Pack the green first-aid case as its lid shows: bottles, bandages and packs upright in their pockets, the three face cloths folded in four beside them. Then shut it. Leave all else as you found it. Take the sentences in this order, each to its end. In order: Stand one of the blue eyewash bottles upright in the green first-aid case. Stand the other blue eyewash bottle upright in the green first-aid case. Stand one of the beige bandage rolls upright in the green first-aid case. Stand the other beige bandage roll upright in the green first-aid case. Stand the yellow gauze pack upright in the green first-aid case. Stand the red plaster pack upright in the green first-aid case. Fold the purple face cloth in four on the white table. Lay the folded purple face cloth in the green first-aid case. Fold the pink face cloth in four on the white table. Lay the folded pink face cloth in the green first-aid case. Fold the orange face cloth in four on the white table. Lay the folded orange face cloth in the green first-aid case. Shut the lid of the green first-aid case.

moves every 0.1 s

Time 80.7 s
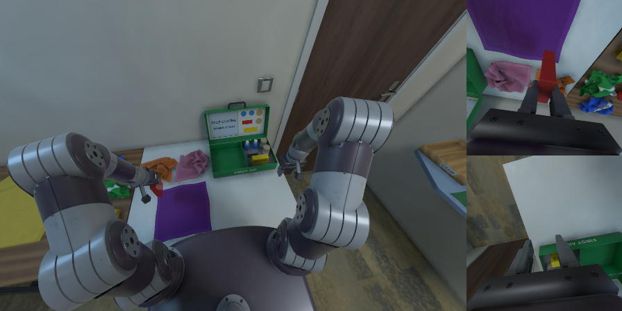C552 R561657349499600509401500484045e551546303 L408666341492593536402499479026e430553288 E491552

L536493523500518499500
L536495522500518499500
L536495522501517499500
L537495522501517500500
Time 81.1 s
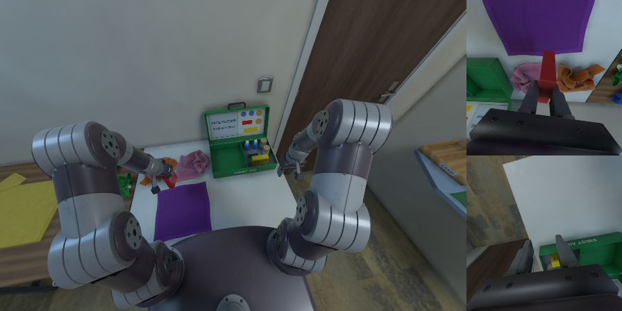C552 R561658349499600509401500484045e551546302 L423665352502593537400500505026e435552294 E491552

L537495522501518500500
L537495522500518499500
L536495521500517499500
L536496520500517500500
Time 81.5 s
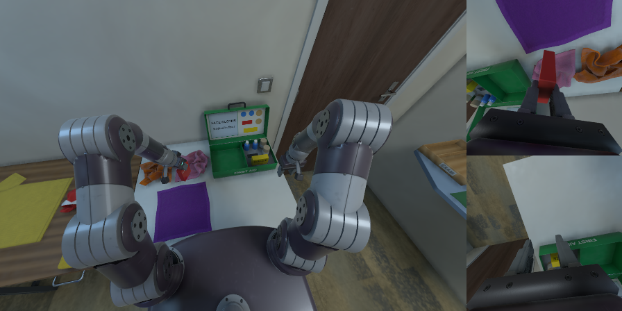C552 R561658349499600509401500484045e551546302 L439663361511593535405500530026e440553301 E491552

L536496518501518500500
L536496514501518499500
L535496510500517499500
L535497508500517499500
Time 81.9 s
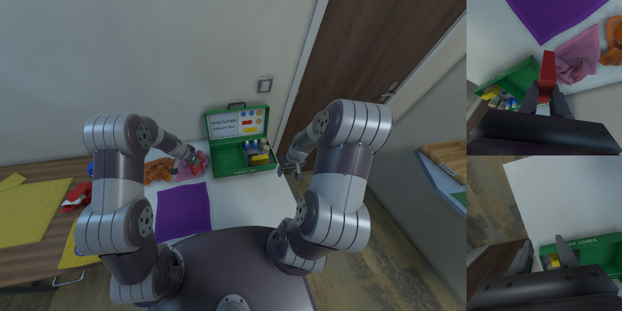C552 R561658349499600509401500484045e551546302 L454662368520593531416500554026e445555305 E491552

L534497507501517500500
L534497506501517500500
L534498505500517499500
L534498505500518499500
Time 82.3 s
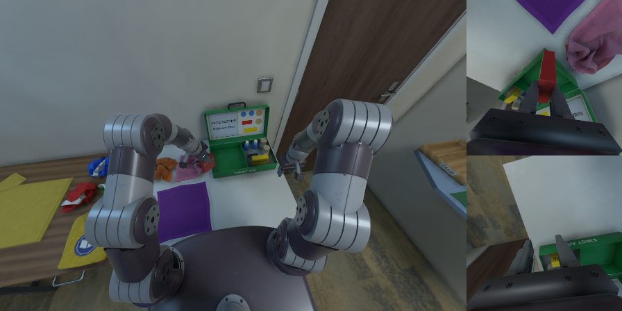C552 R561658349499600509401500484045e551546302 L469662371527593525432500573026e451557308 E491552

L533498506500517500500
L533498505500517500500
L533498505500517499500
L533497505501517499500
